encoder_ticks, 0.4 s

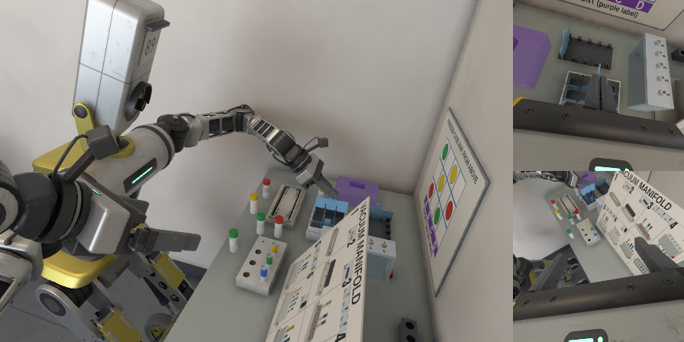R joints 73 71 -15 114 -54 92 -12, 334 -235 366, 35 72 -60, 92 -38 7, 110. L joints 69 69 -66 121 -135 65 57, 529 290 128, 78 0 -63, 1 -100 0, 1. Torso joints 308. Base. Camera 561 -523 658, -27 82 -51, 94 33 3
2884,2855,1872,3345,1432,3095,1917,110,2831,2838,1297,3422,510,2788,2695,1,308,0,0,2048

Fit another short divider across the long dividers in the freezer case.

2884,2856,1873,3345,1432,3094,1917,110,2801,2833,1285,3422,472,2777,2719,0,308,0,0,2048
